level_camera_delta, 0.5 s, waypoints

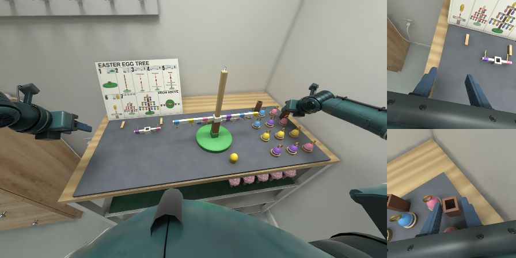R 502 407 558, 16 71 69, 97 0 -23, 38. L -398 312 315, -8 82 57, 99 0 14, 56. Base. Camera 1340, 0 70 72, 100 0 0

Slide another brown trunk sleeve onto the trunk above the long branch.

R501511506500500500462 L500500500500500500500 B500500500
